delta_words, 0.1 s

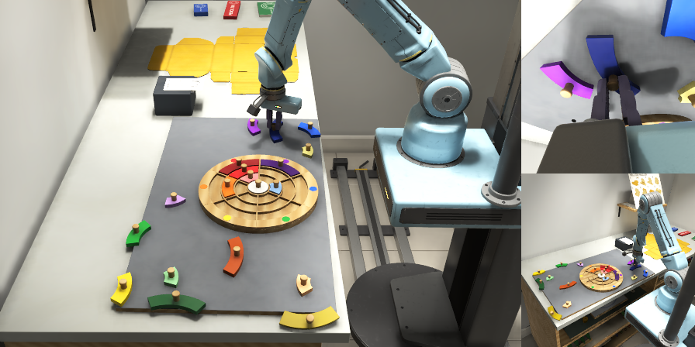R 31 819 1371, -1 100 0, 93 1 -36, 13. Base. Camera 859, 0 58 81, 100 0 0

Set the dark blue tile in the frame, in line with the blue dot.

R up 7 close 13
